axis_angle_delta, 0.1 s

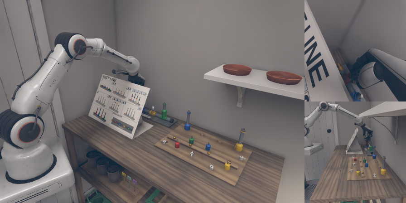R 722 376 112, 0 0 -100, 66 75 0, 8, tips 21 51 177, 34 81 179, 9 79 178, -14 57 94, -30 55 84. Base. Camera 110 -727 639, 52 74 -41, 82 -57 2

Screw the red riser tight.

position: 0.0 0.0 0.0; rotation: -0.02 0.05 -1.00 1.9; gripper: 0.0; thumb: 0.1 1.1 -0.4; index: -0.2 -0.6 -0.3; middle: 0.0 -0.4 -0.2; ring: 0.0 0.0 -0.4; little: 0.0 0.1 -0.4
base: 0.0 0.0 0.0
